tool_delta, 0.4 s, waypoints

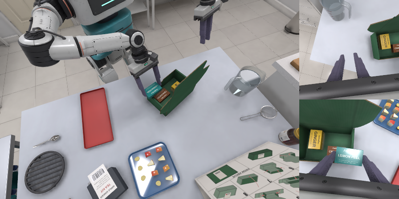R -11 602 382, 23 93 -29, -77 0 -64, 87. L 270 508 619, 20 96 -20, -72 0 -69, 30. Base. Camera 1496, -3 88 47, 100 4 0

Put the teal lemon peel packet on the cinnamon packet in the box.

R491442556503501494497 L500500500500500500500 B500500500
